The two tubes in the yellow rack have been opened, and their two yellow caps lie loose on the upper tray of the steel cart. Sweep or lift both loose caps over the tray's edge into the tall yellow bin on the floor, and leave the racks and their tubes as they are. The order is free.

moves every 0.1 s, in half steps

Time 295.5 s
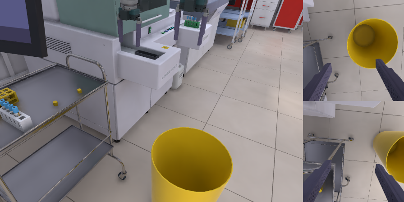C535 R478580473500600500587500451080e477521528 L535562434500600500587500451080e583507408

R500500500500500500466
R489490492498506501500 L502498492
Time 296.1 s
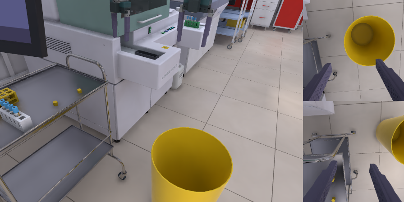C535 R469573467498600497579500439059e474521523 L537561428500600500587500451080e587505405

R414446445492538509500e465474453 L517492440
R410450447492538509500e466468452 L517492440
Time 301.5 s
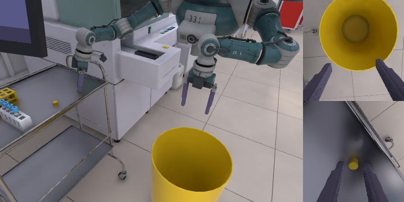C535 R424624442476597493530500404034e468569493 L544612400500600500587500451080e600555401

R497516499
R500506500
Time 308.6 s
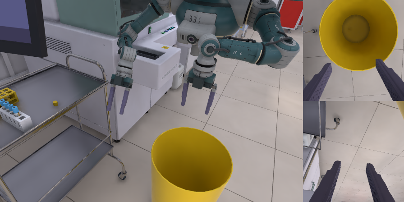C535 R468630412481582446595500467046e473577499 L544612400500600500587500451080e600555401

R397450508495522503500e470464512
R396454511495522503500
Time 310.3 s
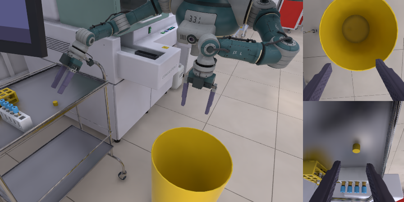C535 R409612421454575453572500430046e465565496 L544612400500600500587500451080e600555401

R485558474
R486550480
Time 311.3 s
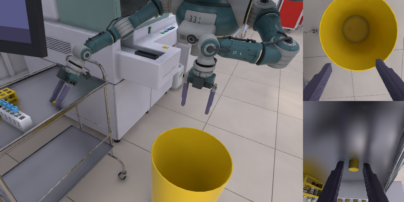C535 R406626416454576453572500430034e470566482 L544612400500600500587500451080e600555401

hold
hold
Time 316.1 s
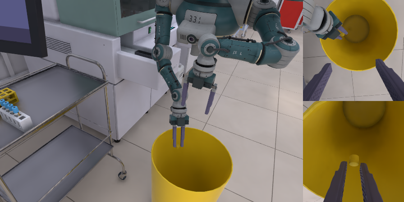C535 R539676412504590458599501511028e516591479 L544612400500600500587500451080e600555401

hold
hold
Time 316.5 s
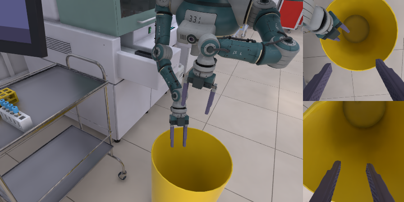C535 R539676412504590458599501511046e516591479 L544612400500600500587500451080e600555401

R499478507507500501534
R497452515516500500500
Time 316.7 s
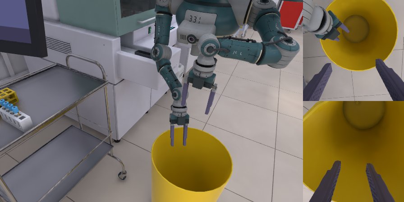C535 R539673413504592460599500511046e515592479 L545612400500600500587500451080e600555401

R496426530526500501500e453494499
R495412544536500503500
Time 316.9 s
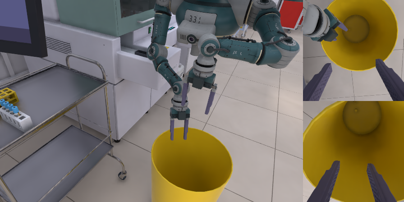C535 R538665416503595469599500511054e510591480 L544612400500600500587500451080e600555401

R495412556540500505500
R495418560541500504500
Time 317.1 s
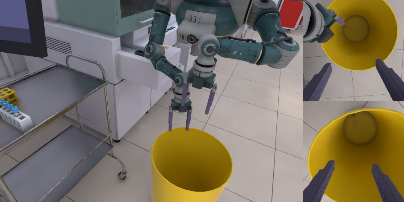C535 R538658420502598479599500511067e506590478 L544612400500600500587500451080e600555401

R495436556534500504500
R496452546527500503500
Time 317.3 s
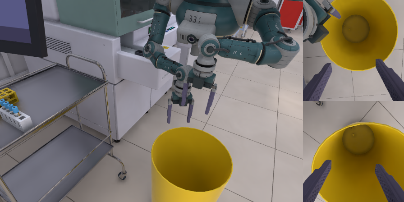C535 R537650427501600493599500511080e505589477 L544612400500600500587500451080e600555401

R497474527517500502500
hold
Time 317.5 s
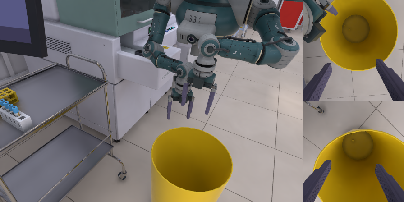C535 R537648429500600497599500511080e505588476 L544612400500600500587500451080e600555401

hold
hold
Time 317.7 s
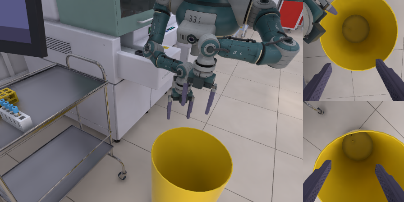C535 R537648429500600499599500511080e505588476 L544612400500600500587500451080e600555401

hold
hold
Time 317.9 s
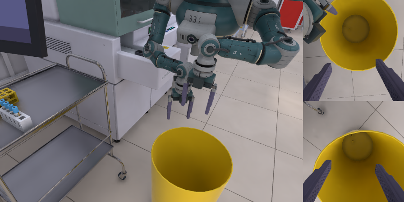C535 R537648429500600499599500511080e505588476 L544612400500600500587500451080e600555401

hold
hold
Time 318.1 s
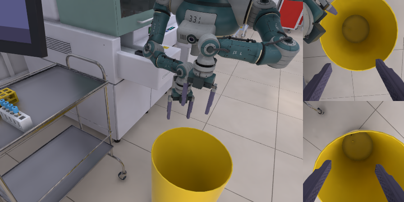C535 R537648429500600499599500511080e505588476 L544612400500600500587500451080e600555401

hold
hold
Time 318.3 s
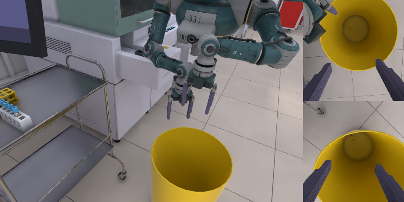C535 R537648429500600499599500511080e505588476 L544612400500600500587500451080e600555401

done
